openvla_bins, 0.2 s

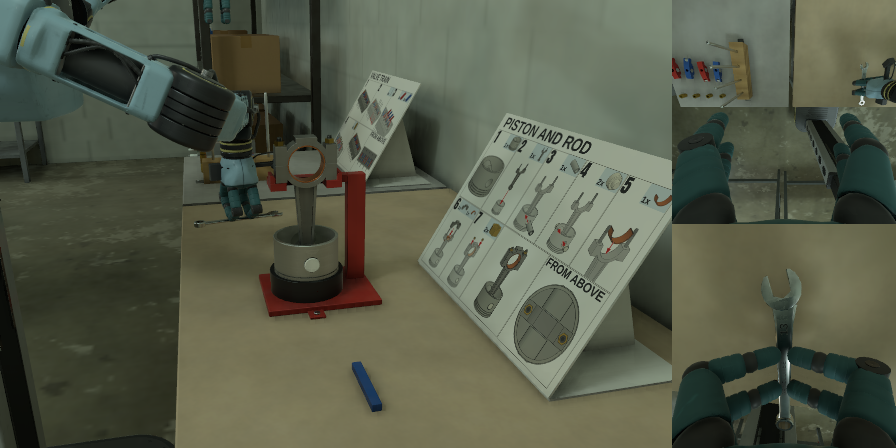R -185 -2 1151, 1 94 34, 39 31 -87, 4, tips 19 -10 109, 19 11 108, -19 10 108, -19 -10 107. L -267 -462 1325, 0 95 32, 22 32 -92, 112, tips 19 66 131, 19 -66 131, -19 -66 131, -19 66 131. Base. Camera 416, 0 -95 -33

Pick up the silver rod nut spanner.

121 135 98 127 88 115 3 128 128 128 128 128 128 128 128 128 128 128 128 128 128 128 128 128 128 255 128 128 128 128 128 128 128 128 128 128 128 128 128 128 128
